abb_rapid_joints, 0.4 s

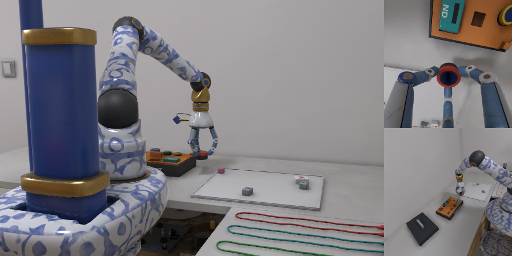R joints -27 45 -50 100 41 55 -18, 530 -73 92, -1 -1 -100, 93 -36 -1, 43, tips 0 -28 147, 26 16 147, -26 15 146. Torso joints 527. Base. Camera -862 -522 401, 93 32 -15, 33 -94 -1
MoveAbsJ [-26.8,45.5,-49.9,99.9,41.0,55.1,-18.4], vmax, fine, tool0;
g_MoveTo 43.2;
Set_thumb [0.0,-28.4,146.6];
Set_index [26.1,15.7,146.8];
Set_middle [-25.9,15.1,146.3];
Set_torso [526.8];
Set_base [0.0,0.0,0.0];

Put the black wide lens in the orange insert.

MoveAbsJ [-35.3,46.9,-49.6,92.5,39.4,60.3,-10.9], vmax, fine, tool0;
g_MoveTo 28.8;
Set_thumb [0.0,-21.1,143.9];
Set_index [18.4,10.1,143.7];
Set_middle [-18.9,11.0,144.2];
Set_base [0.2,-0.2,0.0];
